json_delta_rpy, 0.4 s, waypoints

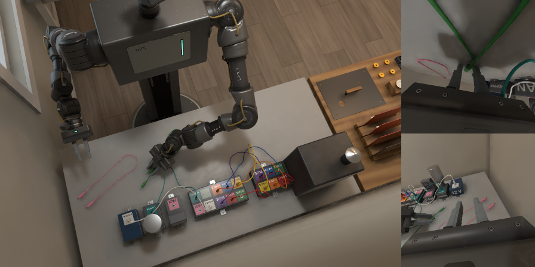R 301 -399 177, 94 0 -34, 0 -100 0, 26. L 397 -165 17, 25 -66 -70, 94 35 0, 26. Base. Camera 778 -96 1489, -31 13 -94, 32 95 2

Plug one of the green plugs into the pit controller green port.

{"right": {"position": {"x": 0.6, "y": -0.1, "z": -0.9}, "rotation": {"roll": 0.0, "pitch": 0.1, "yaw": 0.1}}, "left": {"position": {"x": 0.5, "y": -0.1, "z": 0.1}, "rotation": {"roll": 0.2, "pitch": -0.3, "yaw": 0.5}, "grip": 0.00}, "base": {"forward": 0.0, "left": 0.0, "turn_left": -0.1}}
